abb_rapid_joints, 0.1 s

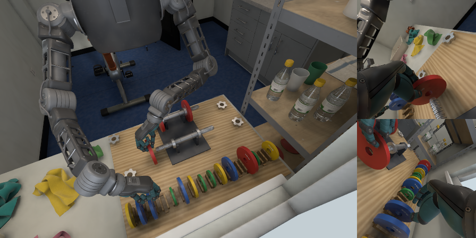R joints 51 17 -45 53 77 -63 -88, 678 -102 144, 34 3 -94, -8 100 0, 24, tips 15 27 124, 23 67 126, 6 66 125, -10 40 66. L joints 27 19 -53 103 38 -62 -36, 467 -51 136, 34 2 -94, -8 100 -1, 9, tips 15 -36 124, 23 -60 126, 5 -60 125, -10 -43 56. Torso joints 487. Base. Camera 888 -11 788, -62 16 -77, 32 94 -7
T_ROB_R: MoveAbsJ [51.4,16.8,-44.9,53.2,76.8,-63.4,-88.2], vmax, fine, tool0;
T_ROB_R: g_MoveTo 24.0;
T_ROB_R: Set_thumb [14.7,27.3,124.1];
T_ROB_R: Set_index [23.4,66.5,125.6];
T_ROB_R: Set_middle [6.3,66.2,125.4];
T_ROB_R: Set_ring [-10.1,40.4,66.1];
T_ROB_L: MoveAbsJ [27.3,19.0,-53.2,102.8,37.7,-61.8,-36.3], vmax, fine, tool0;
T_ROB_L: g_MoveTo 9.2;
T_ROB_L: Set_thumb [15.3,-35.5,124.2];
T_ROB_L: Set_index [23.2,-59.9,125.8];
T_ROB_L: Set_middle [5.2,-59.5,125.0];
T_ROB_L: Set_ring [-9.8,-43.0,55.6];
Set_torso [487.3];
Set_base [0.0,0.0,0.0];

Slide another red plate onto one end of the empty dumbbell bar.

T_ROB_R: MoveAbsJ [51.6,16.7,-44.9,52.9,76.8,-63.4,-88.4], vmax, fine, tool0;
T_ROB_R: g_MoveTo 24.2;
T_ROB_R: Set_thumb [14.5,27.0,124.2];
T_ROB_R: Set_index [23.4,66.7,125.7];
T_ROB_R: Set_middle [6.3,66.4,125.5];
T_ROB_R: Set_ring [-10.1,40.4,65.6];
T_ROB_L: MoveAbsJ [27.4,20.9,-52.4,104.6,38.9,-62.9,-36.5], vmax, fine, tool0;
T_ROB_L: g_MoveTo 0.0;
T_ROB_L: Set_thumb [14.9,-62.5,112.2];
T_ROB_L: Set_index [20.7,-44.4,119.7];
T_ROB_L: Set_middle [5.4,-47.2,119.0];
T_ROB_L: Set_ring [-9.8,-42.6,55.9];
Set_base [0.1,0.0,0.0];
